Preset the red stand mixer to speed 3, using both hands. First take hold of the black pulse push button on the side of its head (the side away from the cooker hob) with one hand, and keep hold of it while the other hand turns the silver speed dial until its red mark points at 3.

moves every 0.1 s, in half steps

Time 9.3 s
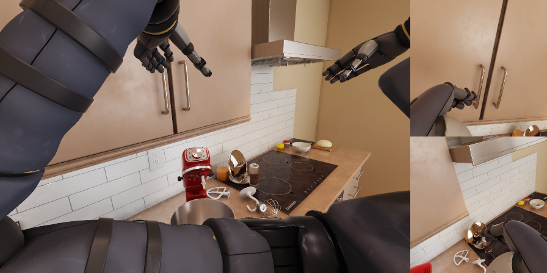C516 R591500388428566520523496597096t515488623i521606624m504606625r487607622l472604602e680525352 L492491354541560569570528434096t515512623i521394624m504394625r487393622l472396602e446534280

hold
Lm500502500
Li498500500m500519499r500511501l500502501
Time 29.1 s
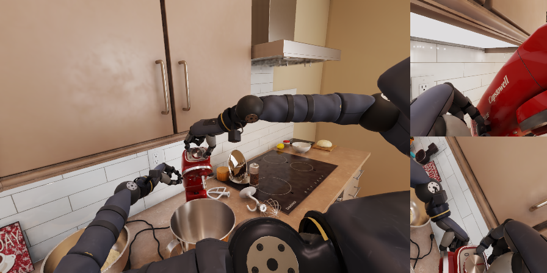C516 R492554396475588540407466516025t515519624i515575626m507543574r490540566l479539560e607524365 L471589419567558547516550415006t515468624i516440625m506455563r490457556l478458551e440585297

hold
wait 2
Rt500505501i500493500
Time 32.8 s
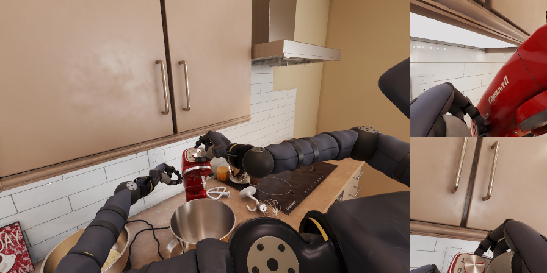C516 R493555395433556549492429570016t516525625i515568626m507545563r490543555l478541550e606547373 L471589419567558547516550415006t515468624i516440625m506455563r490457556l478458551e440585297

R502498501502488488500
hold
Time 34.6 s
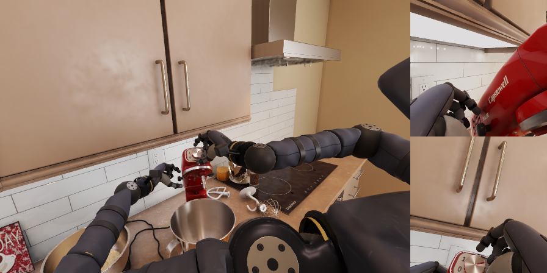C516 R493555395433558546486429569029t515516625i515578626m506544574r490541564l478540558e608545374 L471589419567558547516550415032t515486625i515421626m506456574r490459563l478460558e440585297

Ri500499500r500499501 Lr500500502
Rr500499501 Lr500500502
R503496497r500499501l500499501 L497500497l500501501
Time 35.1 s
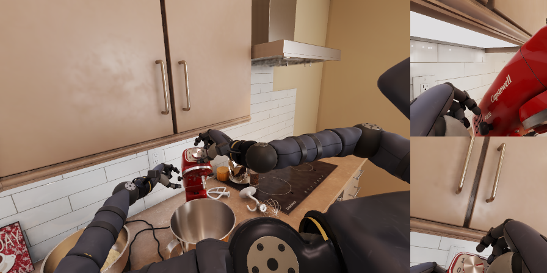C516 R494554394433558546487429569029t515516625i515577626m506544574r490540566l479539560e608545374 L469590418567558547516550415032t515486625i515421626m506456574r490460566l478461560e440585297

R521472473e515452492 L463496479502498501500r500500501
R527462462e519432484 L453500468
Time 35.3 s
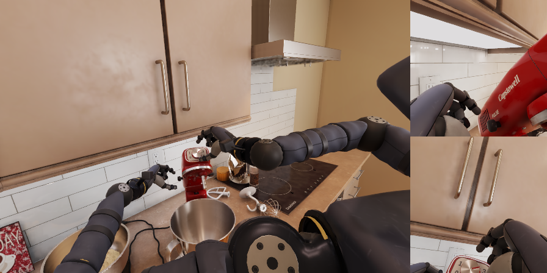C516 R496550391433558546487429569029t515516625i515577626m506544574r490540566l479539560e610540373 L464589415566558548517551415032t515486625i515421626m506456574r490460566l478461560e441587295

R530454452e522418474 L447504457500498503500
R534450448e527404462 L443506449500498503500
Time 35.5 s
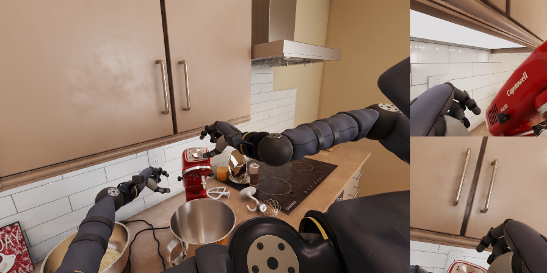C516 R500545386433558547487429569029t515516625i515577626m506544574r490540566l479539560e612532371 L458590411565559548517551416032t515486625i515421626m506456574r490460566l478461560e442590292

R538446446e528392448 L440510441502498504500
R537448450e530398444 L446512440503498503500
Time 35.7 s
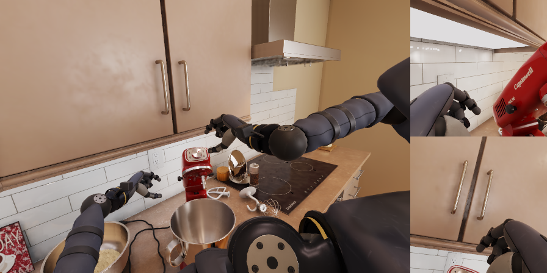C516 R503541382433558547487429569029t515516625i515577626m506544574r490540566l479539560e615520365 L453591406564559549517551416032t515486625i515421626m506456574r490460566l478461560e444593287

R532458456e526420448 L456510450502498501500
R520472470e516450463 L470508467
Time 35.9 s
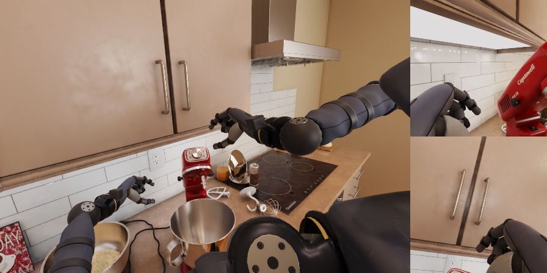C516 R507535376433557547487429569029t515516625i515577626m506544574r490540566l479539560e618511360 L448592399563559550518552417032t515486625i515421626m506456574r490460566l478461560e447596284

R509488489e507478482 L488504487499500502500
hold
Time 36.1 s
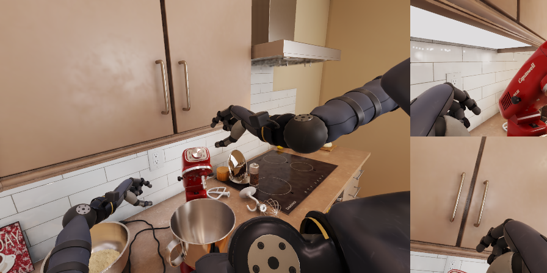C516 R507534375433558547487429569029t515516625i515577626m506544574r490540566l479539560e619508357 L447592398563559550517552417032t515486625i515421626m506456574r490460566l478461560e447597283

hold
hold
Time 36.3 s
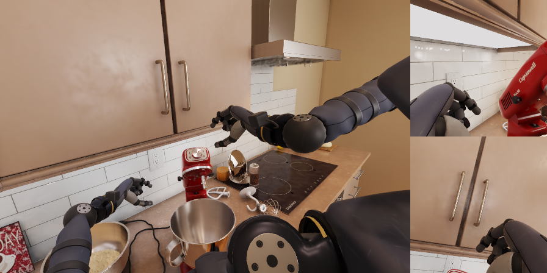C516 R507535376433558546486429569029t515516625i515577626m506544574r490540566l479539560e619508357 L447593398563560550517552416032t515486625i515421626m506456574r490460566l478461560e447596283

hold
hold
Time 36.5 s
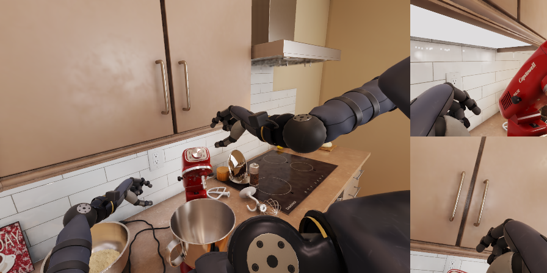C516 R507535375433558546486429569029t515516625i515577626m506544574r490540566l479539560e619508357 L447592398563560550517552416032t515486625i515421626m506456574r490460566l478461560e447596283

R501498498 L501498498
R501498498
